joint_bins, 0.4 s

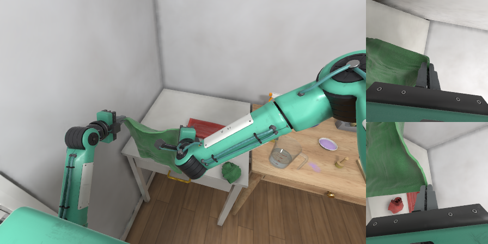R joints 102 -5 -128 108 15 -72 48, 568 152 1095, 84 37 -39, 42 -1 91, 2. L joints 0 13 22 126 28 -65 81, 568 412 1093, 91 -1 -42, 42 1 91, 3. Torso joints 790. Base. Head 16 44. Camera 134 25 1585, 69 20 -70, 28 -96 0

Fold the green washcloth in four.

128 128 128 128 128 128 128 0 128 128 128 128 128 128 128 1 128 128 128 128 128 128
